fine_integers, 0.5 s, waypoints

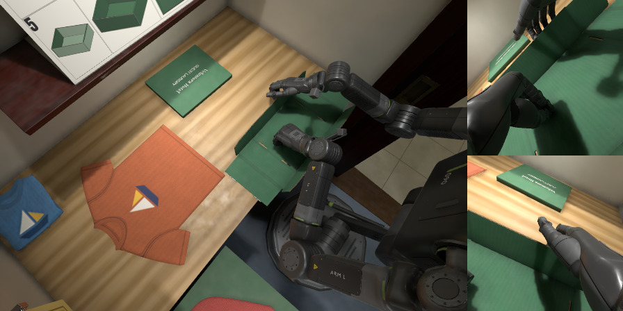R 526 -127 49, 1 31 -95, 100 1 1, 0, tips 64 96 79, 23 81 105, 5 84 111, -14 78 106, -32 70 91. L 429 -32 18, 11 -3 -99, -96 26 -12, 0, tips 11 -44 124, 21 -47 124, 4 -52 126, -13 -51 122, -28 -53 109. Base. Camera 368 413 857, 19 -31 -93, -76 -64 6
52587,-12737,4856,-20364,-20710,-3396,0,6426,9592,7936,2280,8058,10518,492,8373,11097,-1351,7819,10579,-3179,6958,9098,42912,-3246,1764,-18686,24339,-1463,0,1118,-4350,12353,2096,-4726,12450,399,-5152,12582,-1258,-5088,12177,-2788,-5320,10947,0,0,0

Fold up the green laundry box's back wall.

49758,-12794,4700,-20427,-20608,-3221,0,6434,9585,7939,2272,8049,10530,491,8378,11091,-1353,7886,10611,-3163,6621,8997,42913,-2978,250,-18782,24293,-1330,90,1526,-5087,12143,2074,-4621,12311,429,-4826,12449,-1258,-5082,12177,-2783,-5315,10948,5,41,1
